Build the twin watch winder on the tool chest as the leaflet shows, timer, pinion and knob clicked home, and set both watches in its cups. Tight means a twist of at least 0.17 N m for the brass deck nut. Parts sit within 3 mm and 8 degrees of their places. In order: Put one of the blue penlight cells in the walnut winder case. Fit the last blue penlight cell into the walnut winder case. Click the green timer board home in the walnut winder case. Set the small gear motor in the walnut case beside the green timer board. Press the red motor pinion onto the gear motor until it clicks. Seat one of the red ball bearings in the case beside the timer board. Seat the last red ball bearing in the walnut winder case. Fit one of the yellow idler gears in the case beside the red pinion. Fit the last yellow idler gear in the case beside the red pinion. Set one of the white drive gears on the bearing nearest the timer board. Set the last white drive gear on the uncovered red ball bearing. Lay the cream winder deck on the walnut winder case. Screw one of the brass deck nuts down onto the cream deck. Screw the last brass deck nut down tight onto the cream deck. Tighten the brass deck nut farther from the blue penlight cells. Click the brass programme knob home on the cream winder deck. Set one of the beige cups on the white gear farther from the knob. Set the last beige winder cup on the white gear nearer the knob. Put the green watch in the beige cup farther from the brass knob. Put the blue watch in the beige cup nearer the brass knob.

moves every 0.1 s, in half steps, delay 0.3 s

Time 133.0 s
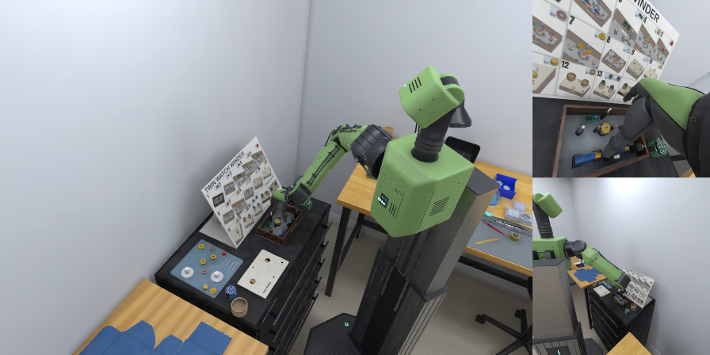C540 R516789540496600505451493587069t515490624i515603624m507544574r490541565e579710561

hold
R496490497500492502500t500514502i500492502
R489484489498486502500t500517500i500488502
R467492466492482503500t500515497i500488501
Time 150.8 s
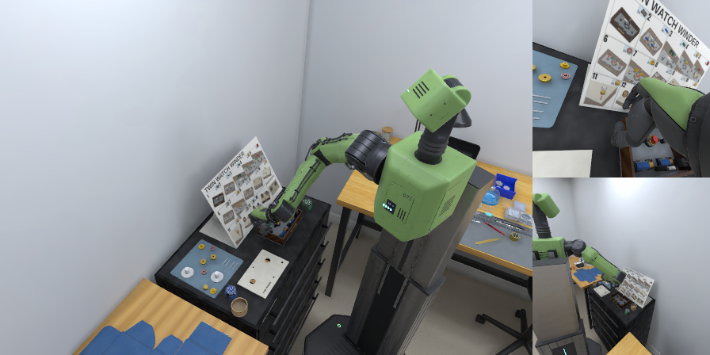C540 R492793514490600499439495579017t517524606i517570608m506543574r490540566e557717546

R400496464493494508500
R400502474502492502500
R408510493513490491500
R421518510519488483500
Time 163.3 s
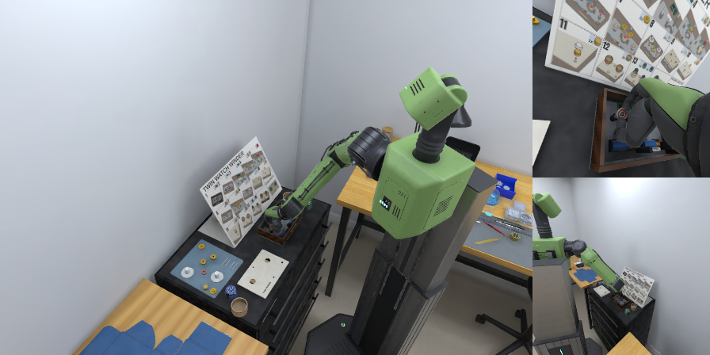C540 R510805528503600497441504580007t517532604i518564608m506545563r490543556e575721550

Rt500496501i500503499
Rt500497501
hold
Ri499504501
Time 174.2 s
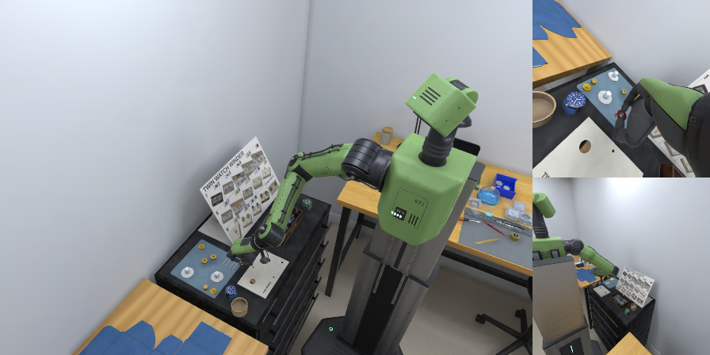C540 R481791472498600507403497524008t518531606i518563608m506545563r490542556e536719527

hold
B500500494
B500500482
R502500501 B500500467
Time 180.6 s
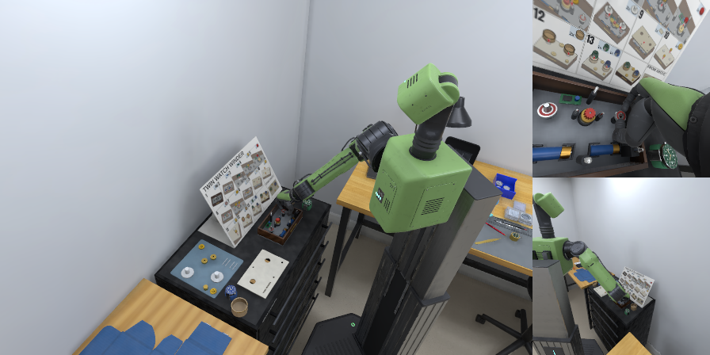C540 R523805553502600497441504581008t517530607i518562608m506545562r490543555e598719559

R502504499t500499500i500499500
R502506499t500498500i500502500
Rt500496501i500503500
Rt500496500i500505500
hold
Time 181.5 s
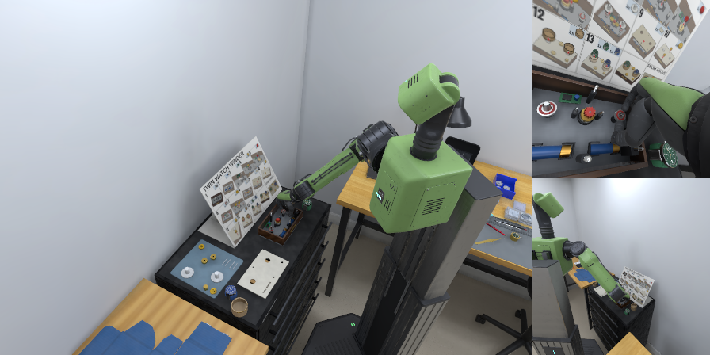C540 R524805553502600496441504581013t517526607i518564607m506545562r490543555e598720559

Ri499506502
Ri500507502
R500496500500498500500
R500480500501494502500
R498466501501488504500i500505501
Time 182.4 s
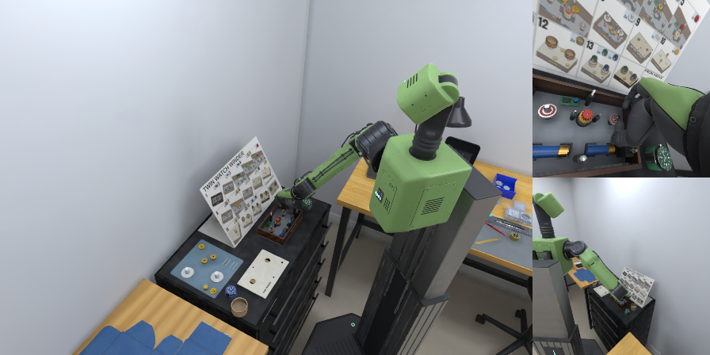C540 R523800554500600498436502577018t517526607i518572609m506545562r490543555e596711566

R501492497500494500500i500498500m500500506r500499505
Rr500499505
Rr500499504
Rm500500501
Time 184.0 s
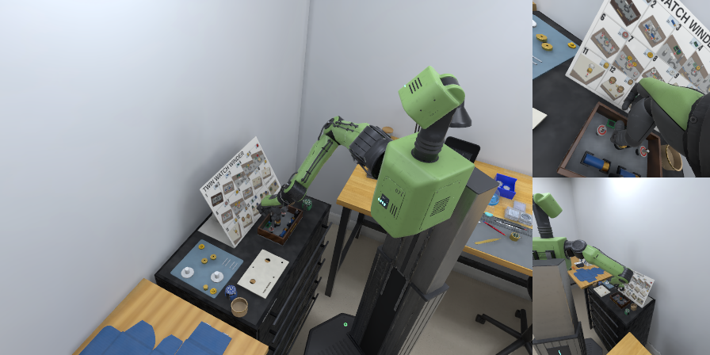C540 R502794527500600498412501547014t517527607i518567608m506543574r490540566e566703561

B500500552
B500500540
R502500502 B500500525
hold
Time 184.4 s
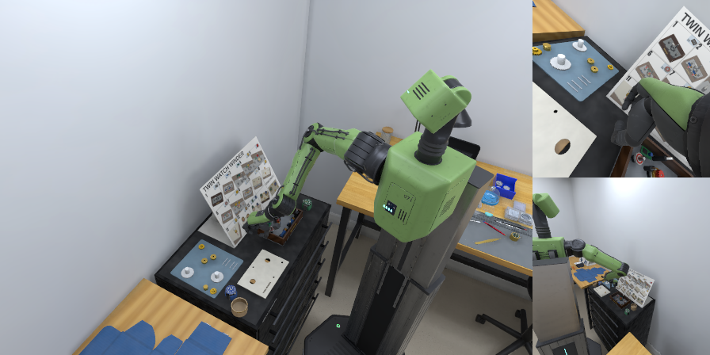C540 R492794504501600498404501529014t517527607i518567608m506543574r490540566e548703550

R501500504
hold
hold
hold
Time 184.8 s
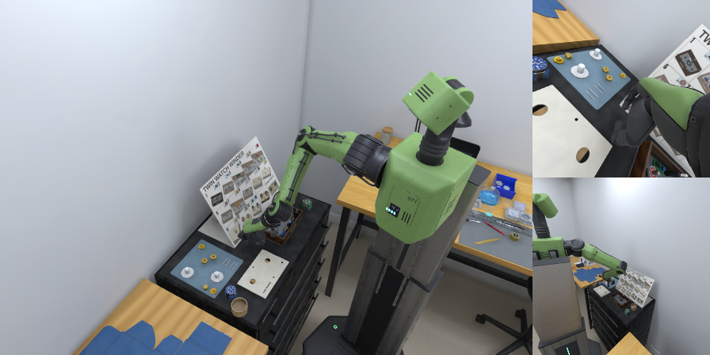C540 R490794499501600498403501525014t517527607i518567608m506543574r490540566e543703547

R501500496500502500500t500499500i500501500
R507504483500508500500t499496500i499504500
R512506470498514500500
R505510462500522498500
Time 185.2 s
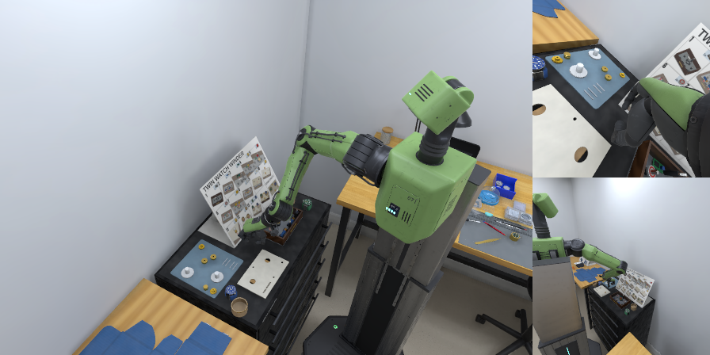C540 R490794499501600498403501526014t517526607i518567608m506543574r490540566e544703547

R486512465507530497500
R461514479511532498500
R438512495514532499500
R421510510514532499500
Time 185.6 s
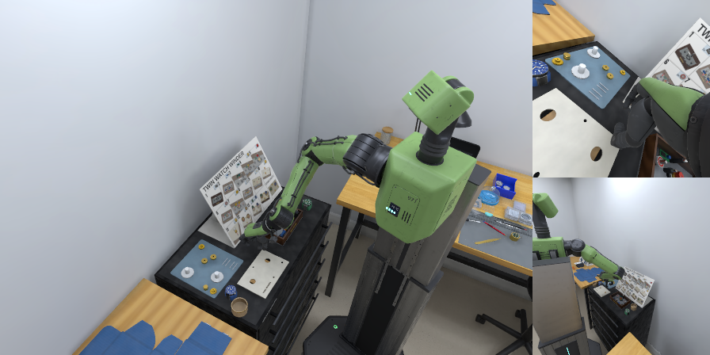C540 R491796493501600499407502538019t517523607i517571608m506543574r490540566e549713543

R411508518514530501500
R406504527512532500500
R400500533510534502500
R400500537506532503500
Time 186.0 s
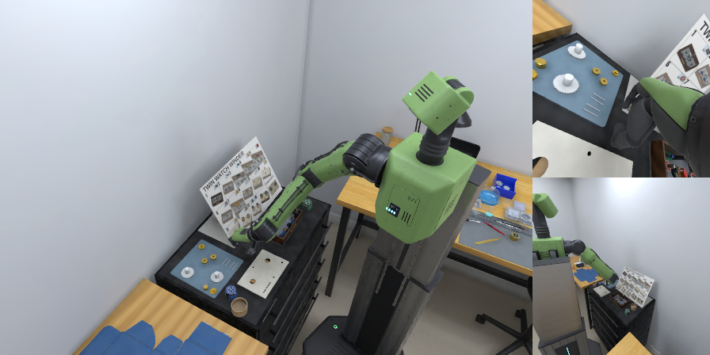C540 R475799494504600509421498561019t516523607i517571608m506543574r490540566e544729525

R399502540501532504500
R399506540495530507500
R405512540488524510500
R429522532488514512500
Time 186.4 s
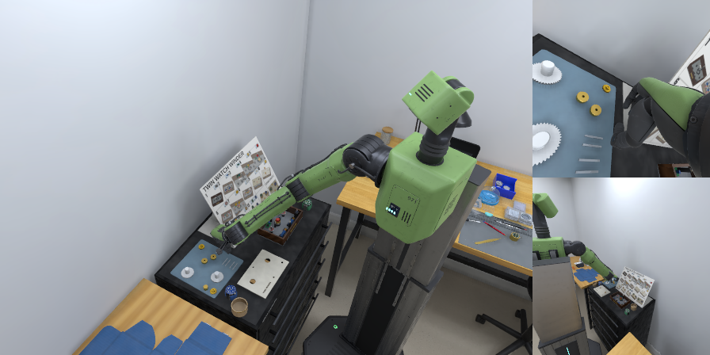C540 R453800501506599511438495578019t516523607i517571608m506543574r490540566e529731509

R455524524488504510500
R481516515
R495504507
hold
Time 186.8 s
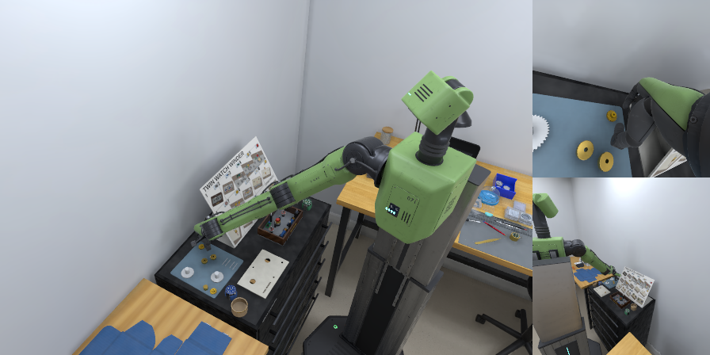C540 R438805506502600502447499585019t516523607i517571608m506543574r490540566e517727497

hold
R500514502498494502500
R502532502496486501500
R502536500496484501500
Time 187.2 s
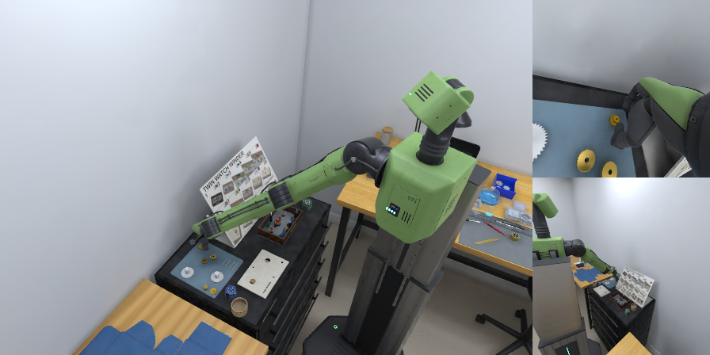C540 R437806507500600501447499585019t516523607i517571608m506543574r490540566e517726497

R500528500496486499500
R500516500498492500500
hold
hold
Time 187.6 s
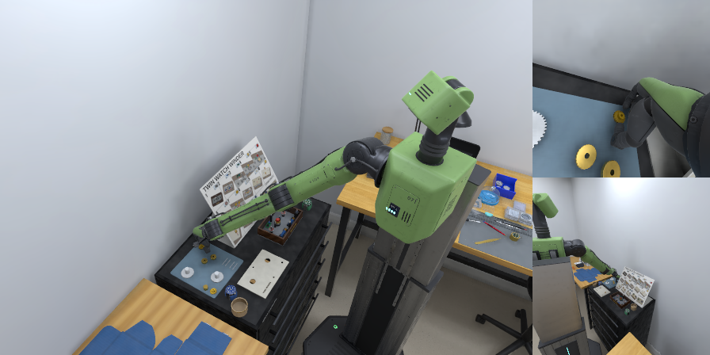C540 R437812507500600499439501579019t516523607i517571608m506543574r490540566e517727495

hold
R500502500t501504500i501496501
Rt501505500
Ri501496501
Ri500495500
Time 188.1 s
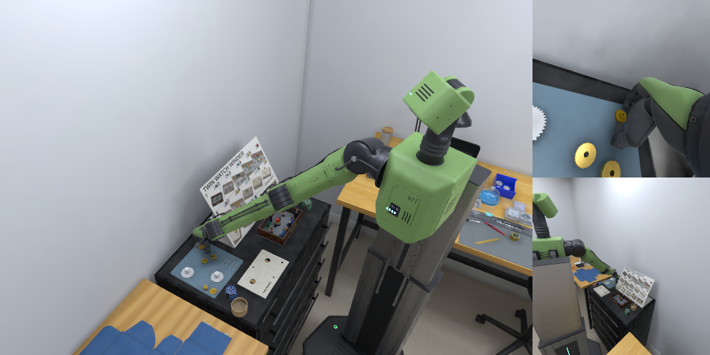C540 R437812507500600498438501578019t516523607i517571607m506543574r490540566e517727495

Rt500502500i500495500
Ri500495500
Rt500502500i500496501
Rt500503500i500500501
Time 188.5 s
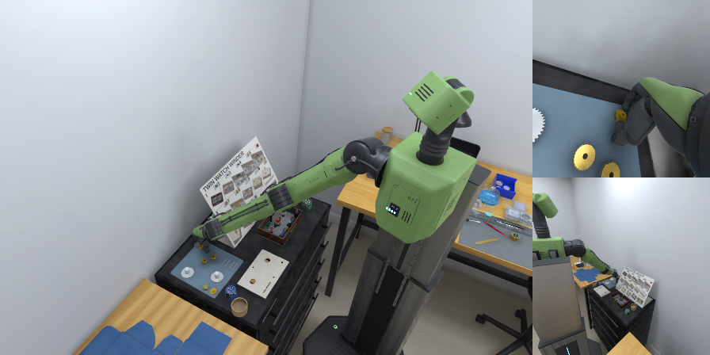C540 R437812507500600498438501578012t517528607i518566607m506543574r490540566e517727495

Rt500500499i500499499
Rt500502498i500497498m500500498r500500497
Ri501496498m500500497
Rm500500497r500500497
Rt501502500i501496500m500500497r500500497
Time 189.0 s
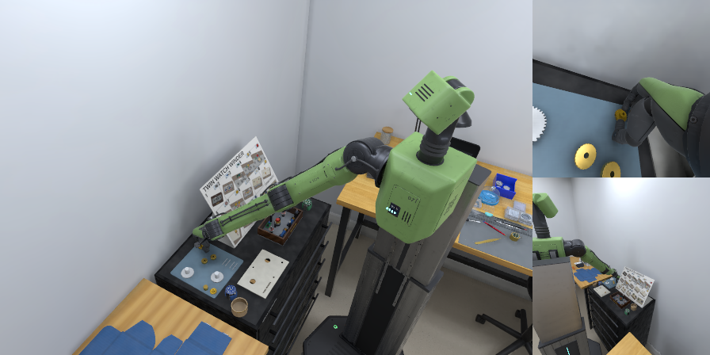C540 R437812507500600498438501578010t517529606i518564607m506543574r490540566e517727495

Rm500500497
Rm500500497r500500497
Ri500496499m500500497r500501498
R500500498500502500500
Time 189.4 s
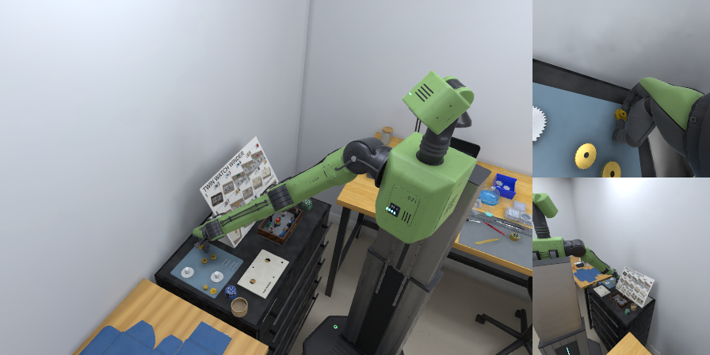C540 R437812507500600498438501578009t518530606i518564607m506543570r490540561e517727495

R502486498502510500500
R505470497502520498500m500501499r500501499
R518454481507524493500t500503499m500501499
R536446460510520488500
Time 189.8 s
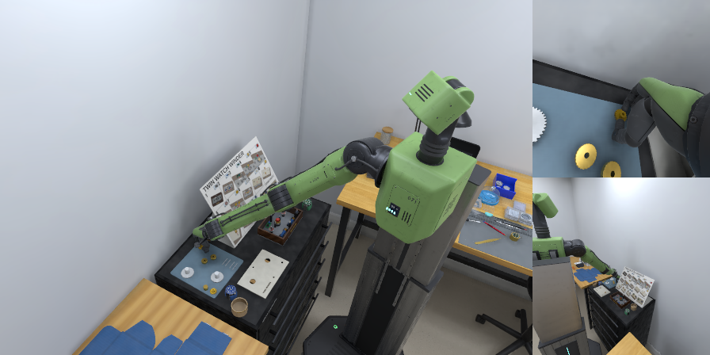C540 R437812507500600498439501579009t518530606i518563607m506543567r490541559e517727495

R555446443510512488500
R567450433508506487500i501496498
R573454432t500504498i501495498m500500499r500500499
R574454430501502494500m500500498
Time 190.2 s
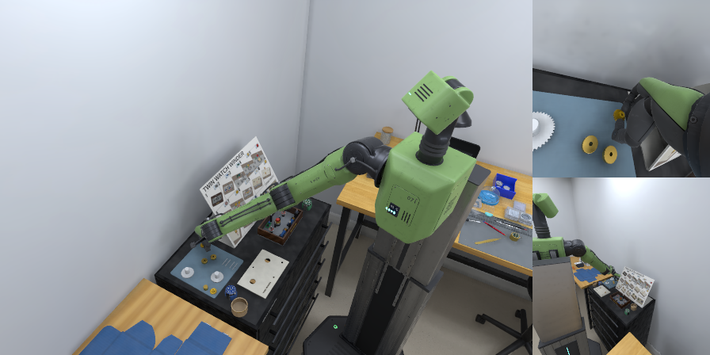C540 R442802502505600504451499587009t518530607i518563608m506544566r490542559e519728497

R573456432499500496500r500501498
R569458433496500499500
R557478445494502501500m500501499
R540496461492502501500
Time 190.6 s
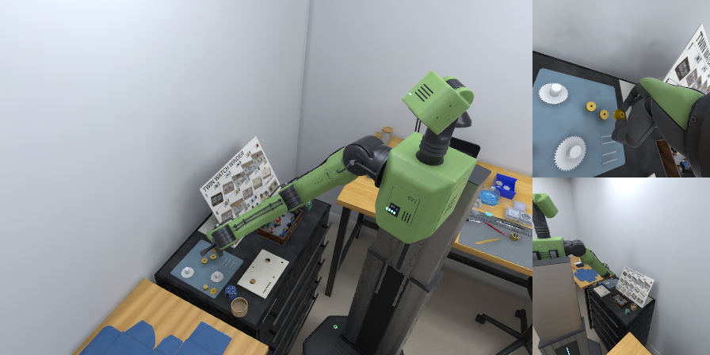C540 R460791486510599506453499588009t518530607i518563608m506544564r490542557e528733502

R520504479496502499500
Rt499503498i500496498
R501502496t499502499i500497499m500499502r500499501
Rm500499503r500499502
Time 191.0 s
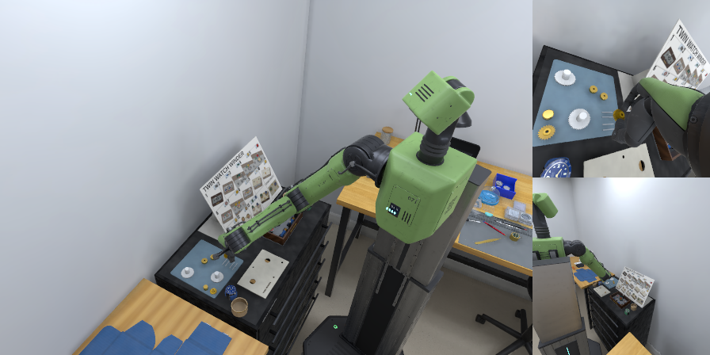C540 R468788478509600502454503589009t518530607i518563608m506545563r490543556e532735503

Rm500499503r500499503
R500500498500500500500m500499503
hold
R498500498
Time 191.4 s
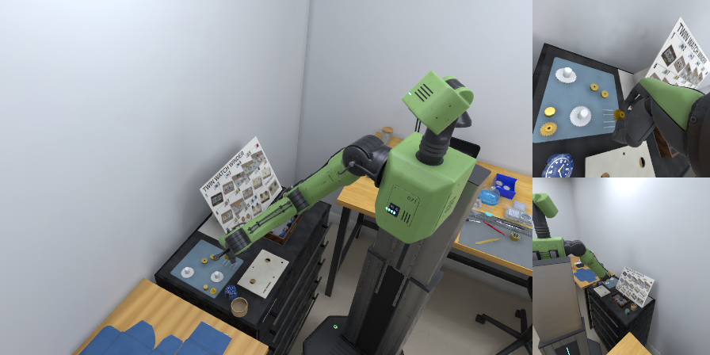C540 R469788477509600501454503589009t517530607i518563608m506544566r490542558e533736502

hold
hold
hold
B500500497
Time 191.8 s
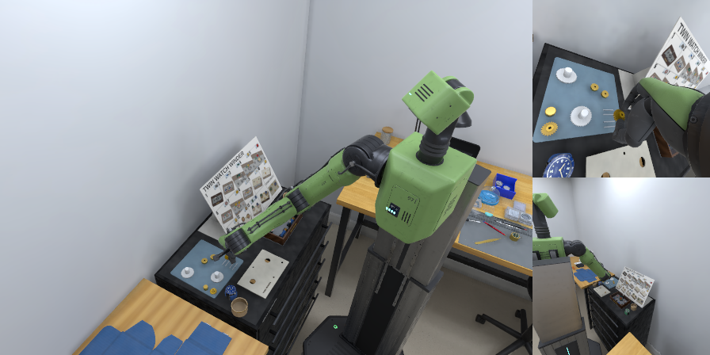C540 R468788477510600501454504589008t517530607i518563608m506544568r490542560e533736502

B500500486
B500500470
B500500455
R502500502 B500500443
R502500502 B500500433
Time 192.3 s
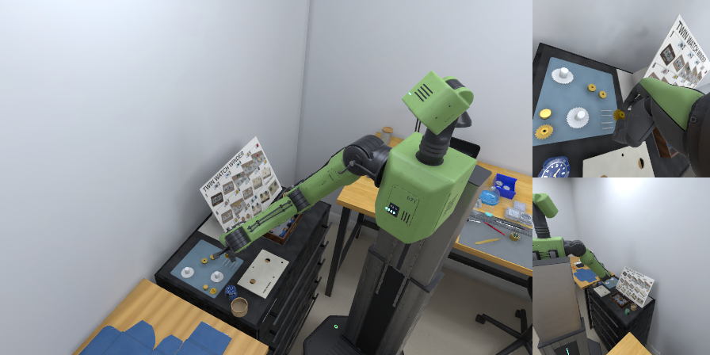C540 R469788483510600501458503591008t517530607i518563608m506544568r490542560e534736505

B500500428
B500500428
B500500431
B500500438
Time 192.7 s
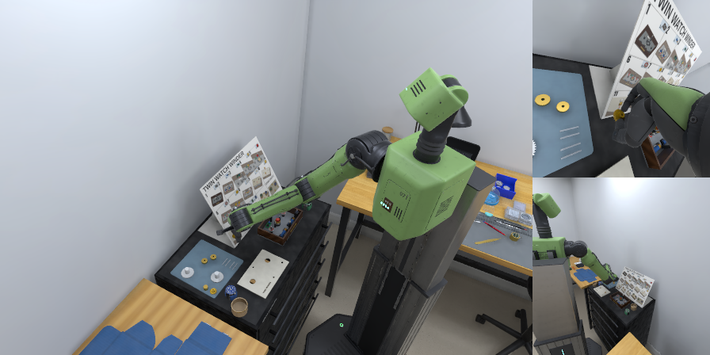C540 R475788506510600499473503596008t517530607i518563608m506544568r490542560e541736516

B500500447
B500500459
B500500475
B500500490
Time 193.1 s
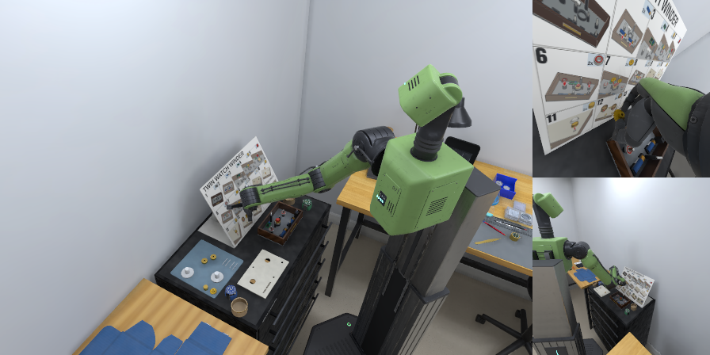C540 R489788535509600497494504600008t517530607i518563608m506544568r490542560e557736532

R497498497
hold
R500500500
hold
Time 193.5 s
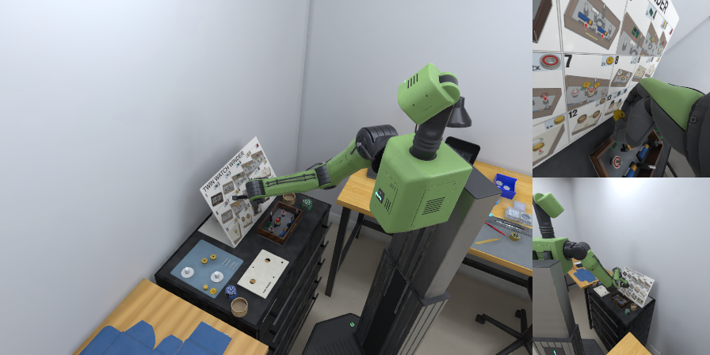C540 R492788541509600496499504600008t517530607i518563608m506544568r490542560e561736534

hold
hold
R504500499
R519504494
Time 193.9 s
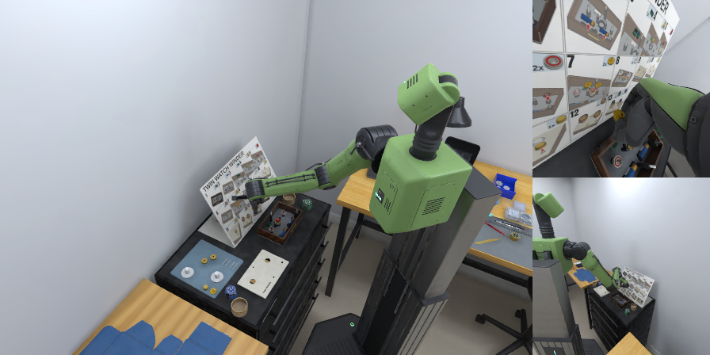C540 R492788541509600497499504600008t517530607i518563608m506544568r490542560e561736534

R541508490501500502500
R565512486501500504500
R579518484499500504500
R580532481497504503500
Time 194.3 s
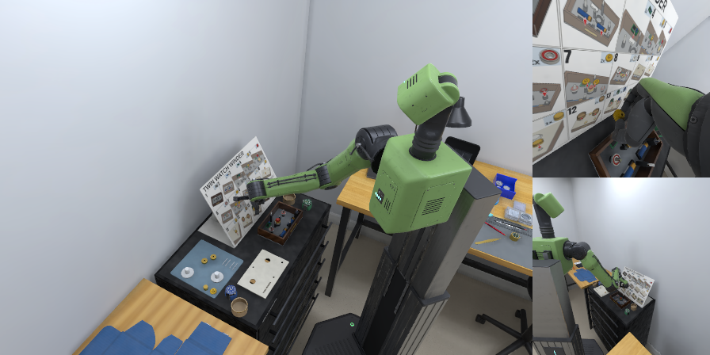C540 R496789540508600497499503600008t517530607i518563608m506544568r490542560e564737535

R570544482495506504500
R542546488494508502500
R519540494496508499500
R504524499
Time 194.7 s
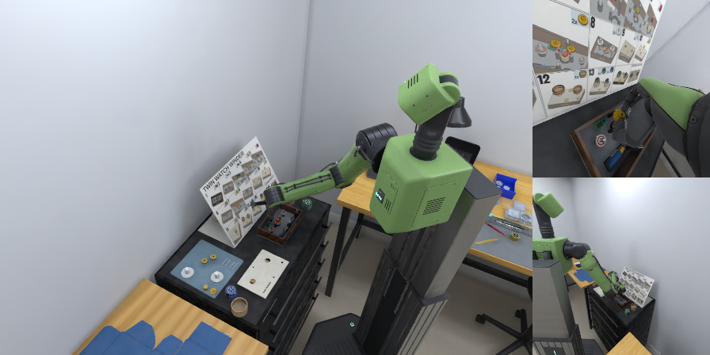C540 R510794536506600496500504600008t517530607i518563608m506544568r490542560e576737538

R499510498
hold
hold
hold
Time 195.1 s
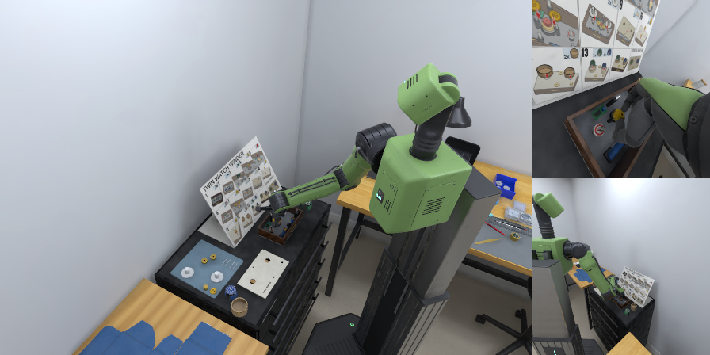C540 R514801535505600493504507600008t517530607i518563608m506544568r490542560e581739537

hold
hold
R501500502
hold
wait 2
